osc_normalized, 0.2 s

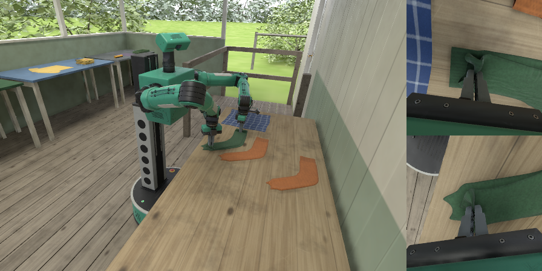R 383 -93 827, -1 0 -100, 76 65 0, 4. L 492 178 821, -1 0 -100, 10 -99 0, 4. Base. Camera 796 -1178 1493, -35 81 -47, 91 41 3

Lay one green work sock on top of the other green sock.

[0.000, -0.003, 0.021, 0.000, 0.000, 0.000, 0.20, 0.001, 0.006, 0.025, -0.001, 0.002, -0.013, 0.21, 0.000, 0.000, 0.000]
